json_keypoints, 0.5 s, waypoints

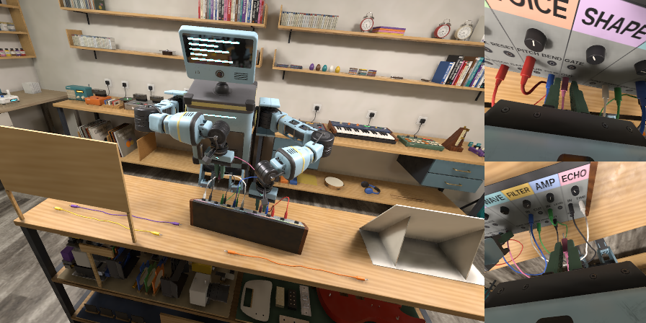R 397 57 212, -16 2 -99, -18 -98 1, 11. L 432 249 87, -17 2 -99, -19 -98 2, 19. Base. Camera 1205 180 719, -88 -4 -47, -8 99 8
{"right": {"points": [416.8, 54.3, 330.3, 400.2, 72.3, 211.8, 394.5, 41.8, 212.0]}, "left": {"points": [452.8, 246.7, 205.0, 428.7, 229.4, 87.1, 435.9, 267.7, 86.4]}, "base": [0.0, 0.0, 0.000]}

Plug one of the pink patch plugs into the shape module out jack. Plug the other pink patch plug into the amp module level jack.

{"right": {"points": [415.2, 53.6, 306.3, 397.4, 66.1, 187.9, 393.7, 46.4, 188.0]}, "left": {"points": [447.8, 247.8, 302.8, 423.4, 230.4, 185.0, 431.0, 268.6, 184.2]}, "base": [-0.1, -0.1, 0.000]}
